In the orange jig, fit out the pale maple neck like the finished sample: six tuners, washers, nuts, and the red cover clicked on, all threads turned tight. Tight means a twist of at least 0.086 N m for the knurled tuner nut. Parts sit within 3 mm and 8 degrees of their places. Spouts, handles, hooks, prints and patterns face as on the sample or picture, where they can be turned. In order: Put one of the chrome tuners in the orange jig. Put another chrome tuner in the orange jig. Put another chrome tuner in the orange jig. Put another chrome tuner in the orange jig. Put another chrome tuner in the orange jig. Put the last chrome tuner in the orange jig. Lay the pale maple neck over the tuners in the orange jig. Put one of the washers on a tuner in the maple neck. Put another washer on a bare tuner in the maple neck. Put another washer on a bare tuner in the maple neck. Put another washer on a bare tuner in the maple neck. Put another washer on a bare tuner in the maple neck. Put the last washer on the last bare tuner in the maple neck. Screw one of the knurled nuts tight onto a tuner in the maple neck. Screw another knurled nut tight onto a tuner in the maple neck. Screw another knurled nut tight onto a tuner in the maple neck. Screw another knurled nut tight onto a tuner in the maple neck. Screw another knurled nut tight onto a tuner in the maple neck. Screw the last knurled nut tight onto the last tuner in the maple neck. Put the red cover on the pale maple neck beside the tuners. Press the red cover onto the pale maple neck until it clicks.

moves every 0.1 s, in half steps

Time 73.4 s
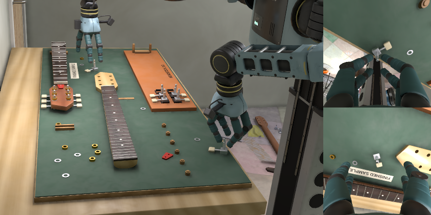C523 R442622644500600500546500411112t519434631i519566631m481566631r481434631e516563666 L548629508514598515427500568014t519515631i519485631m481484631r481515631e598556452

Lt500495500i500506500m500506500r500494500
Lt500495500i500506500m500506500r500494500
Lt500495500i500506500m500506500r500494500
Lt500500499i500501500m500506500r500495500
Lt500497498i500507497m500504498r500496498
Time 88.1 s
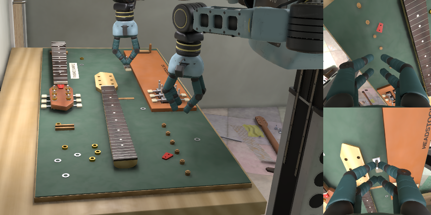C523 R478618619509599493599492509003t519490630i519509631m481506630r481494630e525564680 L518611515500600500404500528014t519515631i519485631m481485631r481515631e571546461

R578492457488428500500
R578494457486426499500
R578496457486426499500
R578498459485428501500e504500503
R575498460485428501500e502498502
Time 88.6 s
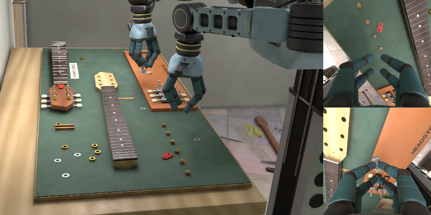C523 R494617610513599489581496559003t519490630i519509631m481506630r481494630e527565682 L518611515500600500404500528014t519515631i519485631m481485631r481515631e571546461

R575500462484428501500
R575502462483428503500
R573504462483428503500
R573506464483430503500
R570510465483430503500
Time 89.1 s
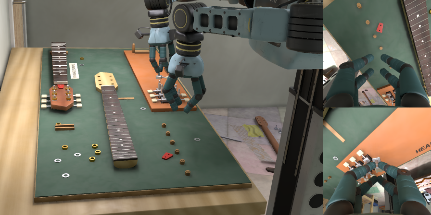C523 R509618603517597486541506591003t519490630i519509631m481506630r481494630e527566682 L518611515500600500404500528014t519515631i519485631m481485631r481515631e571546461

R566512468481434504500
R554516474485446505500
R541518480487458503500
R525514487
R513506495496488499500
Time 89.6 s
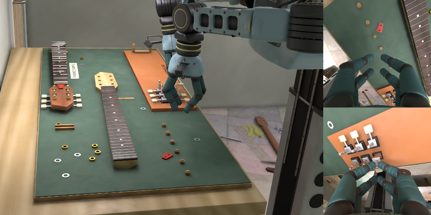C523 R519621598520597483509515598003t519490630i519509631m481506630r481494630e527569681 L518611515500600500404500528014t519515631i519485631m481485631r481515631e571546461

hold
hold
hold
R502500500
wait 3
R500504502502494498500
R498508502505490495500
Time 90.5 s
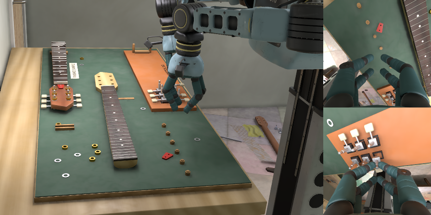C523 R519622598521596483507516599003t519490630i519509631m481506630r481494630e527569681 L518611515500600500404500528014t519515631i519485631m481485631r481515631e571546461

R498510502505490495500
R500512502
R502510502
R504508503
R502504502
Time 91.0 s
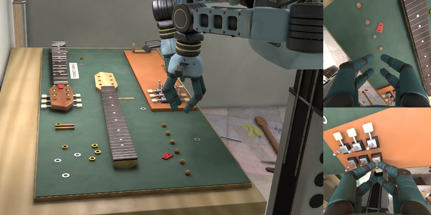C523 R519624598524596486503513599003t519490630i519509631m481506630r481494630e526570679 L518611515500600500404500528014t519515631i519485631m481485631r481515631e571546461

R501502504502500500500
R500502502508498502500
R502502498514498503500
R502502492521498506500
R502502490527498508500
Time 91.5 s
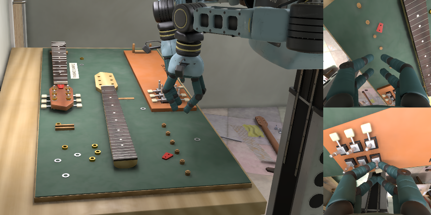C523 R518625598523597493502507600003t519490630i519509631m481506630r481494630e524570676 L518611515500600500404500528014t519515631i519485631m481485631r481515631e571546461

R502502488527498508500
R500502490521498508500
R502502492512498511500t500506498
R503502496504498511500
R506504499499500514500
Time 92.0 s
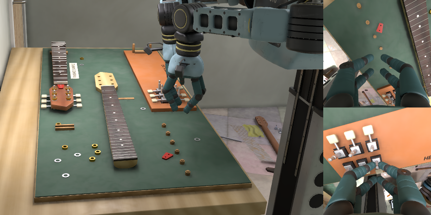C523 R518626596516598506501493600003t519490631i519509631m481506630r481494630e519570669 L518611515500600500404500528014t519515631i519485631m481485631r481515631e571546461

R508506502497500514500t500504498i500491496m500494497r500506497
R508506502498500512500t500501500i500497499m500498499r500502499
Rt500499500i500501500m500501500r500499500 L502500500
Rt500497500i500503500m500503500r500497500
Rt500496500i500505500m500505500r500495500
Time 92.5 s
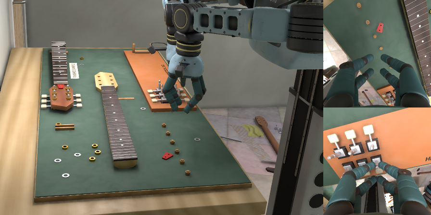C523 R519627596509599505501495600007t519488631i519511632m481508631r481492631e519571670 L518611515500600500404500528014t519515631i519485631m481485631r481515631e571546461

Rm500504500r500496500
Rt500499500m500505500r500495500
hold
Rm500503501r500497501
Rt500499500
hold
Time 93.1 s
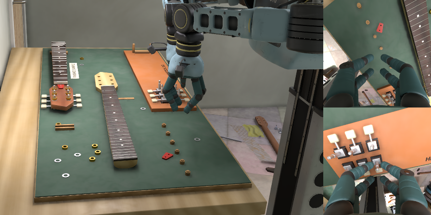C523 R519627596510599505501495600014t519485631i519515632m481515631r481485631e519571670 L518612515500600500404500528014t519515631i519485631m481485631r481515631e571546461

Rm500501500r500499500
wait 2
R498486498500496500500 L504496489
R491474492498490500500t500494500i500506500m500506500r500494500 L508494473
R480462480496474501500t500483500i500518500m500518500r500482500 L511494453
R466460465494456501500t500475500i500526500m500526500r500474500e478478467 L516498442
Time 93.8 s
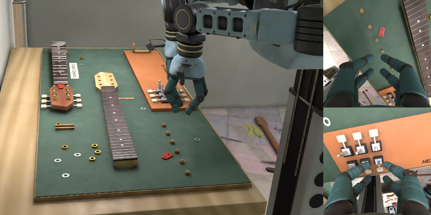C523 R517623594509599504493496600035t519473631i519525632m481525632r481475632e518569669 L519611510500600500404500528014t519515631i519485631m481485631r481515631e574546459

R447460448494436501500i500521499 L516502442
R430464433492418500500 L512504451
R412472419491402502500 L508504469e520498494
R402478409489392504500 Le506494499
R393488403489384504500
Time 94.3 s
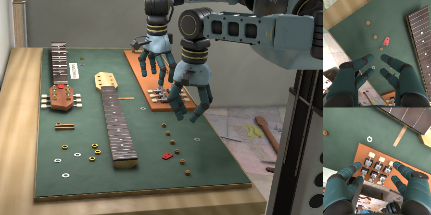C523 R500616579507600504434501575067t519459631i519542631m481542631r481458631e512565654 L521612502500600500404500528014t519515631i519485631m481485631r481515631e581547456

R390494400489382506500
R392504400491384506500 L502498502
R395510403493390507500
R408518412494404507500
R423522425494420507500
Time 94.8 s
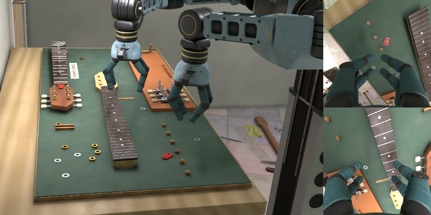C523 R478618558503600502400503506067t519458631i519542631m481542631r481458631e510563629 L521612502500600500404500528014t519515631i519485631m481485631r481515631e581547456

R444526446494440507500
R460528463494458507500
R477522481497476505500
hold
R498504500500496502500
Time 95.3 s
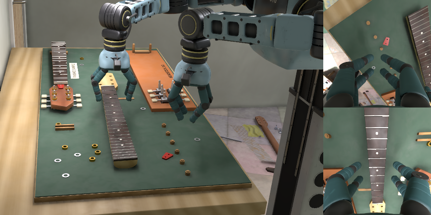C523 R471622551500600500402500482067t519458631i519542631m481542631r481458631e513563616 L521612502500600500404500528014t519515631i519485631m481485631r481515631e581547456

hold
R502500502
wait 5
R501500504 L501496504
hold
hold
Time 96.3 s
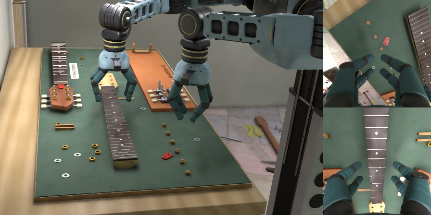C523 R471623551500600500402500482067t519458631i519542631m481542631r481458631e513564616 L521611502500600500404500528014t519515631i519485631m481485631r481515631e581547456

R503498505
hold
hold
hold
R503516505
R503530507498500500500
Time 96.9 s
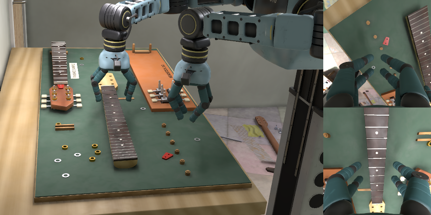C523 R471623552500600500402500482067t519458631i519542631m481542631r481458631e512564616 L521611502500600500404500528014t519515631i519485631m481485631r481515631e581547456

R505540507
R503536505
R504532503
R502530502
R502524502
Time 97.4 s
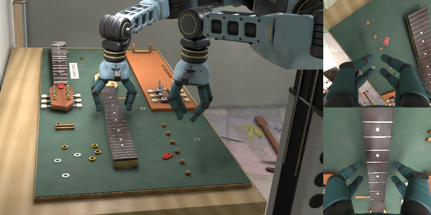C523 R472631552500600500402500482067t519458631i519542631m481542631r481458631e513567616 L521611502500600500404500528014t519515631i519485631m481485631r481515631e581547456

R501516504
R504508503
hold
hold
Rt500505500i500495500m500495500r500505500
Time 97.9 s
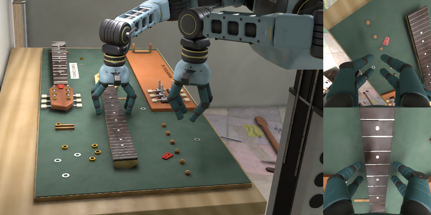C523 R472633552500600500402500482067t519459631i519542631m481542631r481458631e513568616 L521611502500600500404500528014t519515631i519485631m481485631r481515631e581547456

hold
Rt500505500i500495500m500495500r500505500
Rt500505500i500495500m500495500r500505500
Rt500505500i500495500m500495500r500505500
Rt500505500i500495500m500495500r500505500
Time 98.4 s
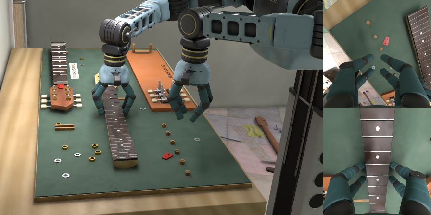C523 R472633552500600500402500482051t519467631i519535631m481534631r481466631e513568616 L521611502500600500404500528014t519515631i519485631m481485631r481515631e581547456

Rt500505500i500495500m500495500r500505500
Rt500505500i500495500m500495500r500505500
Rt500505500i500499500m500495500r500505500
Rt500499500m500500499r500505500
Rt500501500i500498500m500498500r500502500
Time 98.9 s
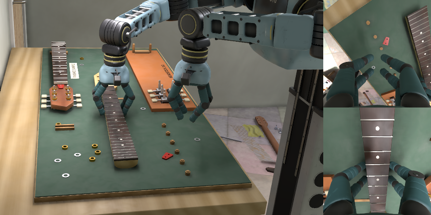C523 R472633552500600500402500482047t519470631i519533631m481532631r481471632e513568616 L521611502500600500404500528014t519515631i519485631m481485631r481515631e581547456

Rt500510498i500485497m500485497r500513497
Rt500518495i500473493m500472492r500525492
Rt500523492i500466488m500465487r500533487
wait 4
R501496504
hold
hold
R502496502
hold
hold
R503484505500504500500
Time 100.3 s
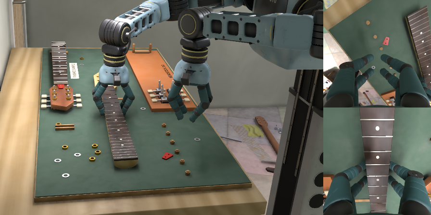C523 R471633552500600500402500482042t519472631i519530631m481530631r481473631e513568616 L520611502500600500404500528014t519515631i519485631m481485631r481515631e581547456

R504472509500508502500
R508454522500520502500
R513444537500532502500
R518438555500548502500
R521442566499558504500
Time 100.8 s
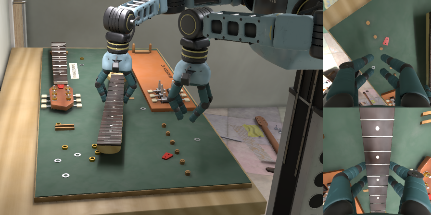C523 R473624558499600500400499502042t519472631i519530631m481530631r481473631e511565624 L520611502500600500404500528014t519515631i519485631m481485631r481515631e581547456

R522450572499564504500
R522458572499566504500
R522466572500566502500
R522470572502568502500
R522472572502568502500
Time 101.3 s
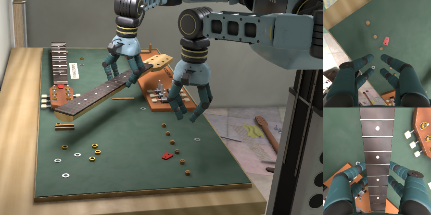C523 R477617573496600502412496547042t519472631i519530631m481530631r481473631e509563641 L520611502500600500404500528014t519515631i519485631m481485631r481515631e581547456

R522474572502568502500
R522478572502566502500
R522480572504566503500 L504496503
R522482572504566503500 L504488509500502500500
R520484571504568503500 L504478521500506500500
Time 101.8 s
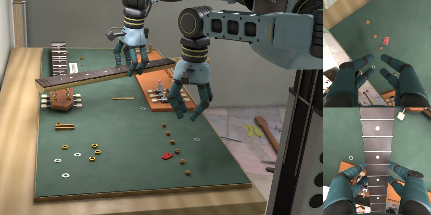C523 R481613587495600505444493583042t519472631i519530631m481530631r481473631e512562655 L521610503500600500404500529014t519515631i519485631m481485631r481515631e581547456

R520484571504568501500 L506470542500514500500
R520486571504568501500 L507466565500522500500
R520488571504566501500 L508468591500532500500
R522490572504566501500 L510470612500540500500
R520490571504566499500 L511476627500546500500
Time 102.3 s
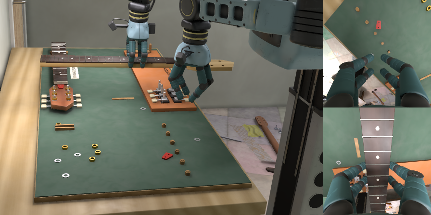C523 R485612602498600509489491599042t519472631i519530631m481530631r481473631e516561666 L521604519500600500412500547014t519515631i519485631m481485631r481515631e573543460

R520492571504566499500 L511480635500548500500
R521492569506566499500 L511484637502548500500e410472574
R521494569506566499500 L511486637502548500500
R521494569504566499500 L511490637502548498500
R521494569504566499500 L511492635502548498500
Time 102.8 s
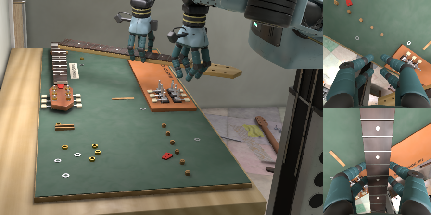C523 R489611617505599512537487592042t519472631i519530631m481530631r481473631e522561677 L523601548500600499433501575014t519515631i519485631m481485631r481515631e554537476

R521496569504566499500 L511496635502548500500
R521498569505566497500 L509498635502548500500
R521498568505566497500 L510502633502548500500
R521500568505566497500 L509502628502548500500
R521500568503566496500 L507506616504544501500
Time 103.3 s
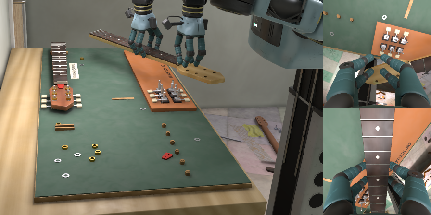C523 R493612632512599510575484564042t519472631i519530631m481530631r481473631e531561687 L524601576501600499463501593014t519515631i519485631m481485631r481515631e540537499

R521502568503566496500 L506508599504538501500e475506591
R521506568503564496500 L505510575504528501500
R519508565503562496500 L504510552502520502500
R518510553503550496500 L502508529
R513512537503538496500
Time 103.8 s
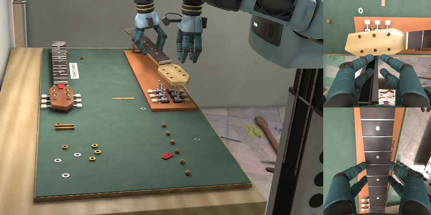C523 R497614645518598504595481526042t519472631i519530631m481530631r481473631e542559695 L525603589500600499479501598014t519515631i519485631m481485631r481515631e536538514

R508508520502522498500 L502500502502502500500
R504502509
hold
hold
hold
hold
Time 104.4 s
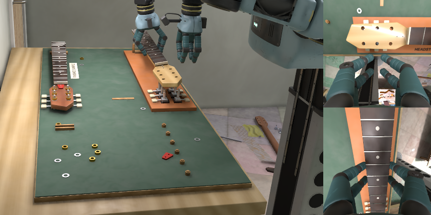C523 R497616648519598503596481519042t519472631i519530631m481530631r481473631e544559696 L525603590500600500480500598014t519515631i519485631m481485631r481515631e536538514

L505500497
R503496495
R504496493
hold
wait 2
R503500496502500500500
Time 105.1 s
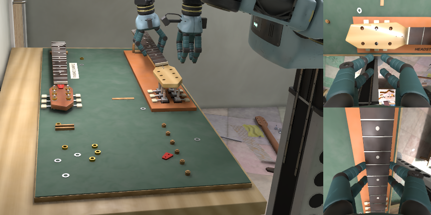C523 R497616647519598503596481520042t519472631i519530631m481530631r481473631e544559696 L525603589500600500480500598014t519515631i519485631m481485631r481515631e536538514

R503504496
R503508496504498501500
R503508496
R503506496
hold
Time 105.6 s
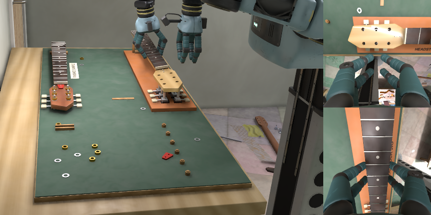C523 R497618647519598505596481520042t519472631i519530631m481530631r481473631e543560696 L525603589500600500480500598014t519515631i519485631m481485631r481515631e536538514

hold
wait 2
R504496499t500521494i500466487
R504498499
R504502499
R502502498
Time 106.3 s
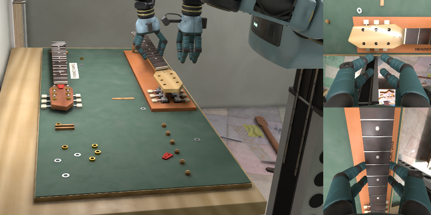C523 R498619647519598505596481520042t519472631i519530631m481530631r481473631e543560696 L525603589500600500480500598014t519515631i519485631m481485631r481515631e536538514

R504500499
R506498499
R510498500
R512496500502500502500
R512496500500500510500
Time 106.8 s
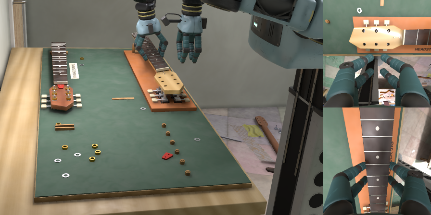C523 R498620647518598505596481520042t519472631i519530631m481530631r481473631e544560696 L525603589500600500480500598014t519515631i519485631m481485631r481515631e536538514

R512496500498500518500
R512498500495500525500
R510500500494500527500
R506500499496500520500
R502500498
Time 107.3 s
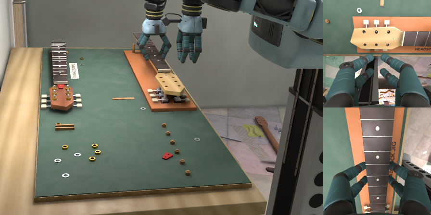C523 R500621647503600502598497520042t519472631i519530631m481530631r481473631e552558700 L525603589500600500480500598014t519515631i519485631m481485631r481515631e536538514

R500502498
R500504498
hold
hold
hold
